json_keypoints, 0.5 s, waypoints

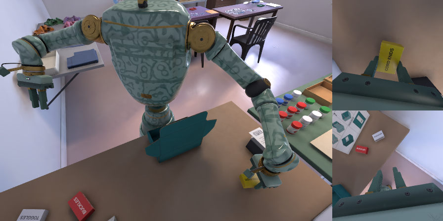R 417 -338 313, 49 0 -87, 0 -100 -1, 30. L 402 550 58, -1 2 -100, -95 -31 0, 48. Base. Camera 707 262 723, -66 -18 -72, -24 97 -2
{"right": {"points": [358.5, -338.6, 418.3, 417.0, -313.2, 313.6, 416.9, -363.1, 313.3]}, "left": {"points": [402.9, 547.8, 178.4, 369.5, 539.3, 58.6, 434.0, 560.0, 58.3]}, "base": [0.0, 0.0, 0.000]}

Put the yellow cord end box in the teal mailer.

{"right": {"points": [358.6, -339.0, 418.2, 417.1, -313.5, 313.5, 417.0, -363.4, 313.2]}, "left": {"points": [408.6, 392.5, 302.3, 387.4, 378.7, 182.1, 428.5, 411.0, 182.5]}, "base": [0.1, 0.0, 0.000]}
